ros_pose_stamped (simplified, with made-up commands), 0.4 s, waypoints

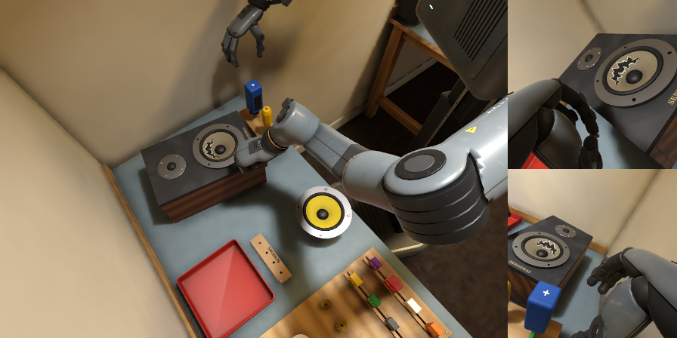R 494 -296 273, 2 25 -97, 96 26 9, 64, tips 17 6 123, 27 87 125, 6 87 125, -16 87 121. L 544 23 191, 1 0 -100, -99 11 -1, 0, tips 17 -36 108, 25 -53 109, 6 -44 67, -13 -41 60. Base. Camera 558 442 928, -2 -48 -87, -98 19 -9
right_pose: {position: {x: 0.4935, y: -0.2958, z: 0.2729}, orientation: {x: -0.598, y: -0.791, z: -0.108, w: 0.066}}
right_gripper: {position: 0.0644}
right_thumb: {thumb_x: 0.0170, thumb_y: 0.0064, thumb_z: 0.1234}
right_index: {index_x: 0.0273, index_y: 0.0873, index_z: 0.1248}
right_middle: {middle_x: 0.0056, middle_y: 0.0873, middle_z: 0.1247}
right_ring: {ring_x: -0.0162, ring_y: 0.0869, ring_z: 0.1209}
left_pose: {position: {x: 0.5438, y: 0.0226, z: 0.1908}, orientation: {x: -0.666, y: 0.746, z: -0.005, w: 0.003}}
left_gripper: {position: 0.0000}
left_thumb: {thumb_x: 0.0165, thumb_y: -0.0363, thumb_z: 0.1077}
left_index: {index_x: 0.0245, index_y: -0.0534, index_z: 0.1090}
left_middle: {middle_x: 0.0056, middle_y: -0.0438, middle_z: 0.0671}
left_ring: {ring_x: -0.0133, ring_y: -0.0414, ring_z: 0.0603}
base: {forward: 0.0000, left: 0.0000, turn_left: 0.000}

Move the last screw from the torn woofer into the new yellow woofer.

right_pose: {position: {x: 0.4938, y: -0.2960, z: 0.2734}, orientation: {x: -0.598, y: -0.791, z: -0.108, w: 0.066}}
right_gripper: {position: 0.0646}
right_thumb: {thumb_x: 0.0170, thumb_y: 0.0067, thumb_z: 0.1237}
right_index: {index_x: 0.0274, index_y: 0.0873, index_z: 0.1244}
right_middle: {middle_x: 0.0056, middle_y: 0.0875, middle_z: 0.1247}
right_ring: {ring_x: -0.0161, ring_y: 0.0863, ring_z: 0.1208}
left_pose: {position: {x: 0.4508, y: 0.1158, z: 0.1327}, orientation: {x: -0.666, y: 0.746, z: -0.002, w: 0.001}}
left_thumb: {thumb_x: 0.0177, thumb_y: -0.0401, thumb_z: 0.1057}
left_index: {index_x: 0.0246, index_y: -0.0510, index_z: 0.1080}
left_middle: {middle_x: 0.0056, middle_y: -0.0438, middle_z: 0.0669}
left_ring: {ring_x: -0.0133, ring_y: -0.0414, ring_z: 0.0602}
